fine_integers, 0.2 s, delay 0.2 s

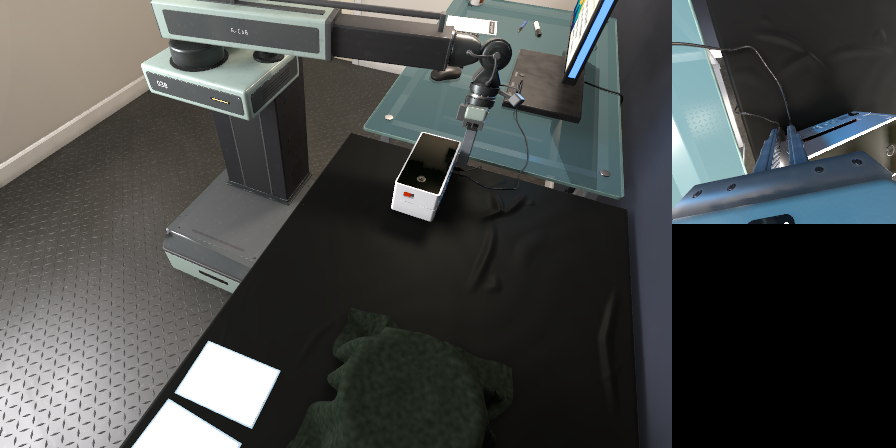R 8 770 40, 34 3 -94, 94 0 34, 14. Camera 870 798 689, -60 -27 -75, -42 91 1
755,77018,4034,20439,20509,3882,1406

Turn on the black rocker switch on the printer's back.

3861,78102,4403,19827,20359,3827,1406
